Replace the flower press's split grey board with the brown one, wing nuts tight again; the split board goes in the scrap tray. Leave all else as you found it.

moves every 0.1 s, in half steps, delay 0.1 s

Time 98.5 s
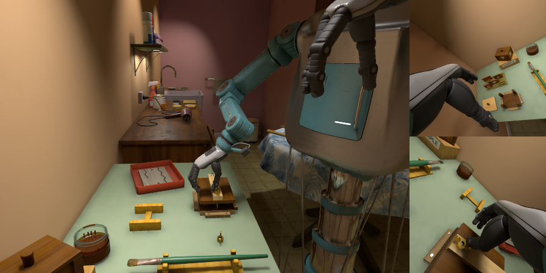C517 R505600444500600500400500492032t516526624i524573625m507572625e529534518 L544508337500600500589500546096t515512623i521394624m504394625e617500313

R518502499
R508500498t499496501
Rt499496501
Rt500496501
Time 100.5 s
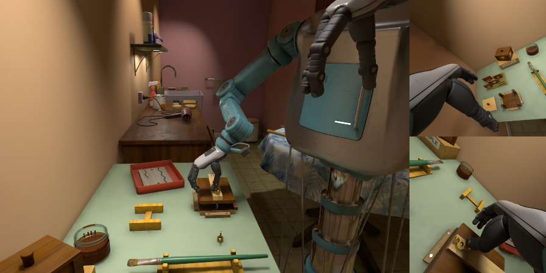C517 R504601445500600500400500492033t516525624i524573625m507572625e529534518 L544508337500600500589500546096t515512623i521394624m504394625e617500313

R528502493t498497501
Rt499496501
R504500502t500496501
hold
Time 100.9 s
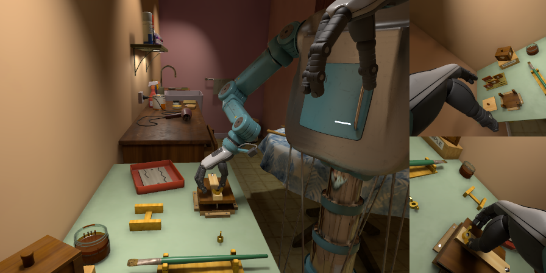C517 R508601444500600500400500491035t514522624i524573625m507572625e530535518 L544508336500600500589500546096t515512623i521394624m504394625e617500313

R498500502t501498500
Rt501500500e492494498
hold
hold
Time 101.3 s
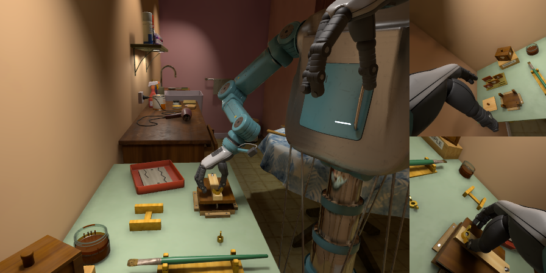C517 R508601444500600500400500491037t515521625i524573625m507572625e529535518 L544508336500600500589500546096t515512623i521394624m504394625e617500313

R500478500
R502458496
R505458470500502500500
R507470440t500504500i499497500m500497500
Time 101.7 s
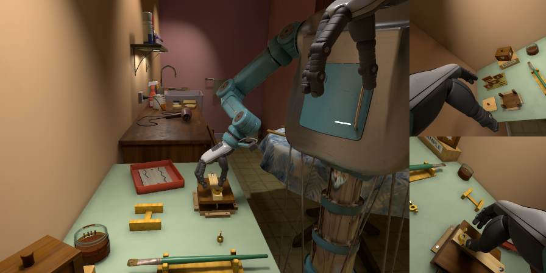C517 R508594442500600500400500492036t515521625i524573625m507572625e528534516 L544508337500600500589500546096t515512623i521394624m504394625e617500313

R510484413500504500500t500503500i499499500m500499500
R511492399500506500500t501507499i499497500m500497499e497526398
R513498395500506500500t500503500i500496500m500497500e503520390
R513506399500504500500t500504499i500498499m500497499e511516393
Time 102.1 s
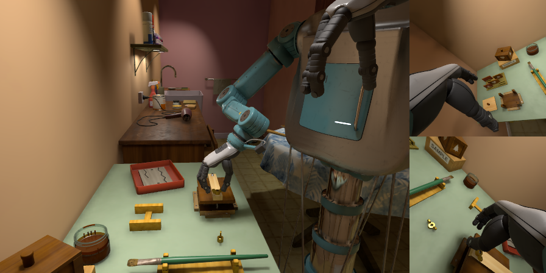C517 R510592422500600500400500496028t515526624i523569625m507569625e528539496 L544508336500600500589500546096t515512623i521394624m504394625e617500313

R512530411500504500500t499500500i500498500m500499500e521516407
R508556427500504500500t500503500i500499500m500499500e528516421
R506568456498504500500t501507499i500496500m499497500e529516448
R503566482498504500500t501500500i501500500m499500500e525514473
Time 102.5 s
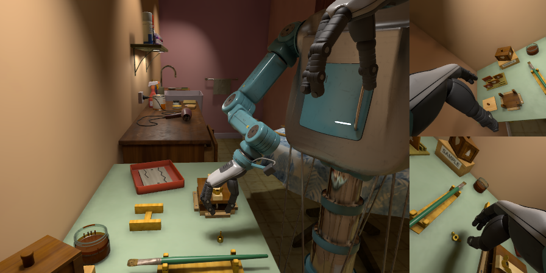C517 R512604406500600500400500499020t516531624i523566625m506566625e533543479 L544508336500600500589500546096t515512623i521394624m504394625e617500313

R500546498t500497500
R500522500
R500508500m501500500
hold
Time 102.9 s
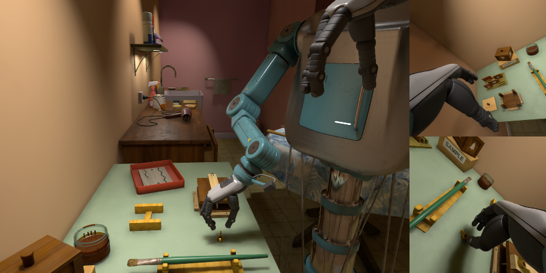C517 R512608406500600500400500500026t515527624i524568625m506568625e535544478 L544508336500600500589500546096t515512623i521394624m504394625e617500313

hold
hold
R500518500500490500500
R500538498500482500500
R500546500500486500500
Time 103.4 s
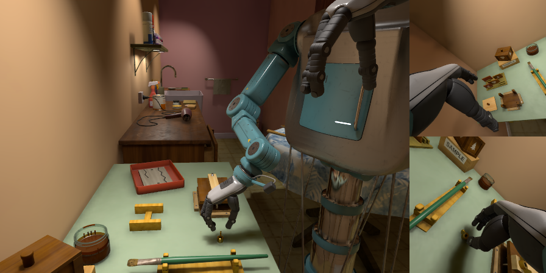C517 R512611406500600500400500495026t515526624i524568625m507567625e536544478 L544508336500600500589500546096t515512623i521394624m504394625e617500313

R500542500
R500526500
hold
hold
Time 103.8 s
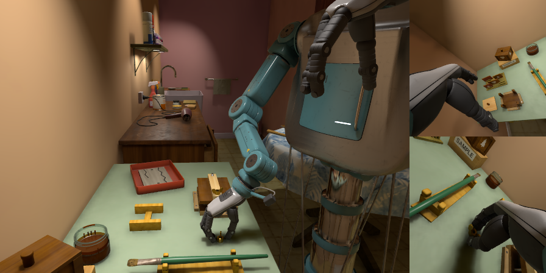C517 R512618406500600500400500491026t515526624i524568625m507567625e537545477 L544508336500600500589500546096t515512623i521394624m504394625e617500313

R500500500t500502500i499498500m500498500
Rt500504500i499496500m500496500
Ri500496500
Rt500504500i500496500m500496500
Rt500503500i500496500m500496500
